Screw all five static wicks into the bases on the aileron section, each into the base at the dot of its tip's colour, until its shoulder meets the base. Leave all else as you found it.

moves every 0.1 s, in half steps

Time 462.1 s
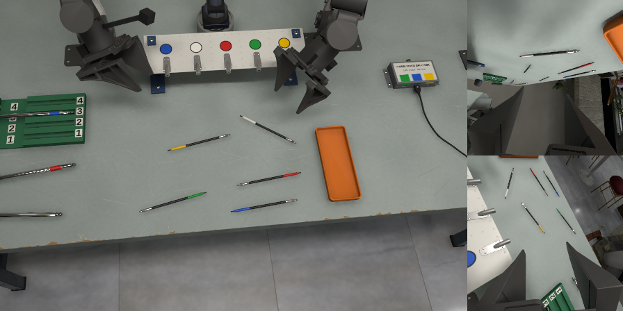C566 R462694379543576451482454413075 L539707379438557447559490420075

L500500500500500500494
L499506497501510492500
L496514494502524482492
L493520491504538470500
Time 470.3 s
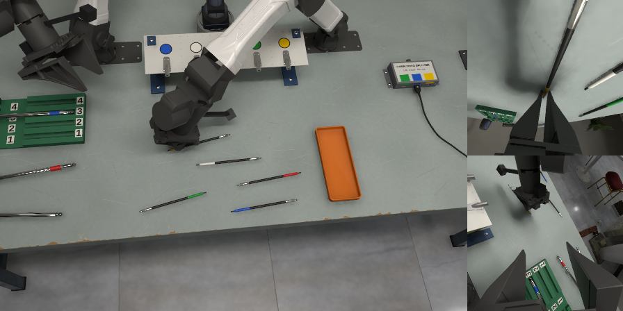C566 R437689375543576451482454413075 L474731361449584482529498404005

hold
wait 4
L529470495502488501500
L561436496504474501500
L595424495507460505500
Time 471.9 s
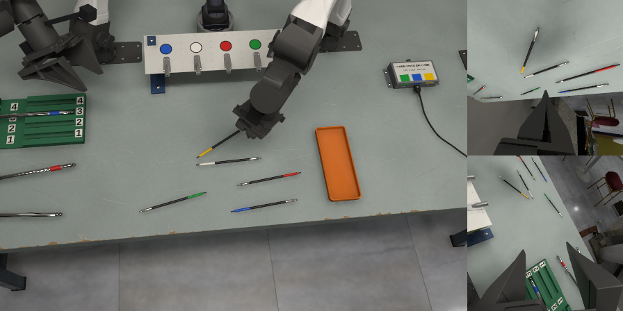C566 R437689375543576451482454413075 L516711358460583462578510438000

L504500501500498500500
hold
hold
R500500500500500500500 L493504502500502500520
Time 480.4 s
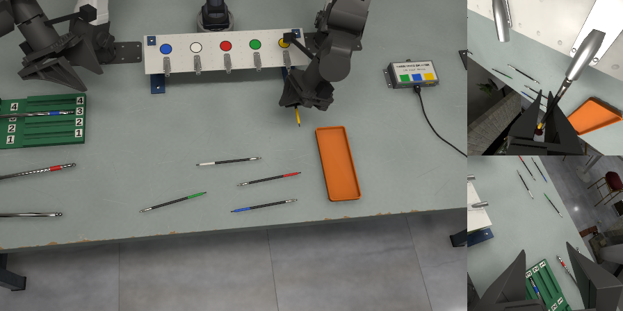C566 R437689375543576451482454413075 L536711379458580457586550508013

L518532509
L543542511499502510500
L544524509
L550514513
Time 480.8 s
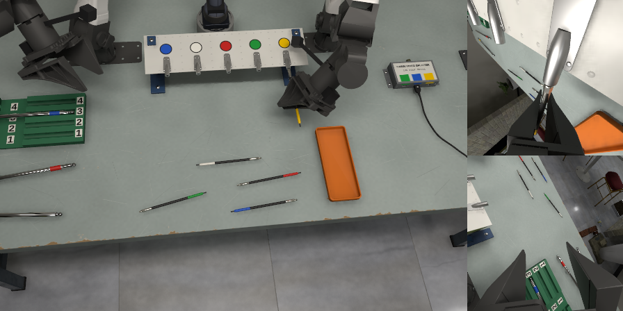C566 R437689375543576451482454413075 L537713379442569457576565502014

L557510514
L559508512507494475500
L559508512
L553506512
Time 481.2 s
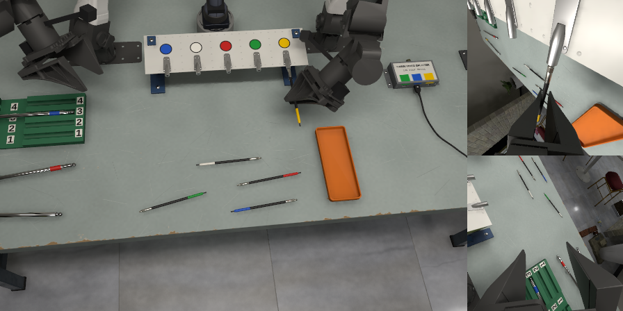C566 R437689375543576451482454413075 L541708380441568457575566502013

L528494505
L498482499
L470466494504496482500
L455456490
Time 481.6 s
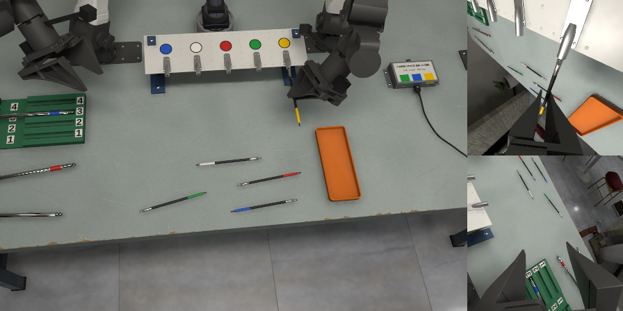C566 R437689375543576451482454413075 L541704380450575458582557506013

L451468489
L445482489
L438492489
L434496488
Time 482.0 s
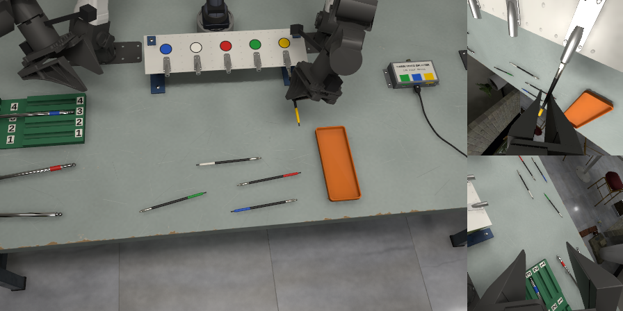C566 R437689375543576451482454413075 L539706380460582458588547509013

L433496487
L437496486494506530500
L461506491
L491516497
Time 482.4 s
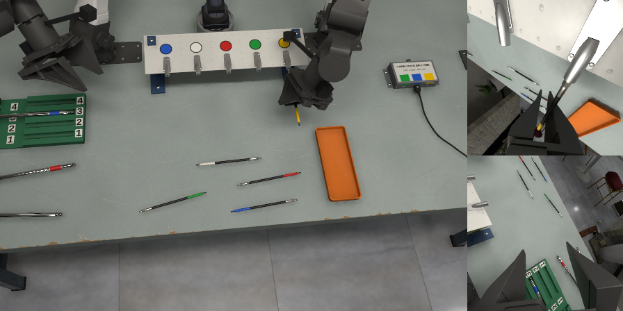C566 R437689375543576451482454413075 L536711380458581459586550509013

L519530500
L542540506497502509500
L542524506
L550514509
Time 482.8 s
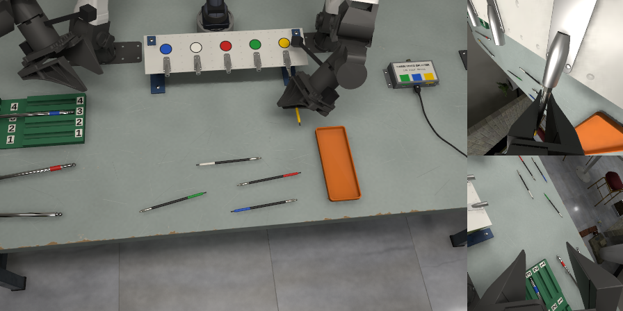C566 R437689375543576451482454413075 L537713379442570457576565502014

L556510509
L560508510
L560506510
L554502508
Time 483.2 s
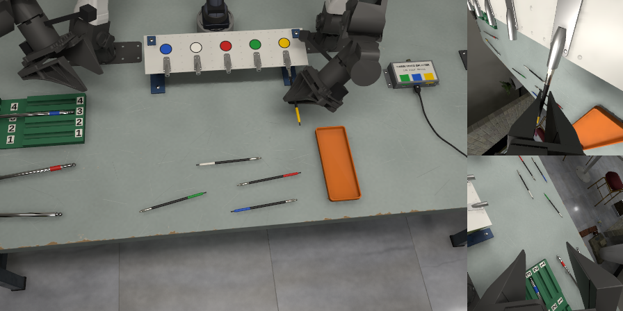C566 R437689375543576451482454413075 L541708380441568458575567502013

L531492502
L506480496502494475487
L498482495
hold
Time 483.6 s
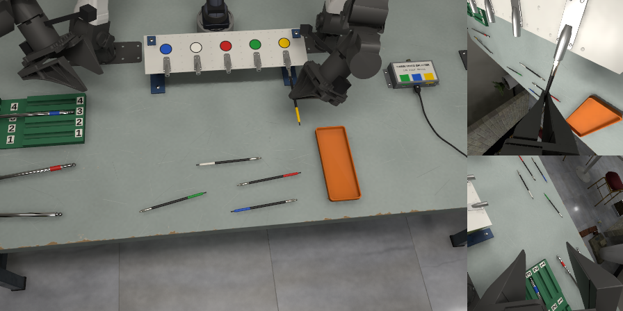C566 R437689375543576451482454413075 L542705380449575458581559505005

hold
L501494498499500502500
L501494498498500512500
L501494498496500522500
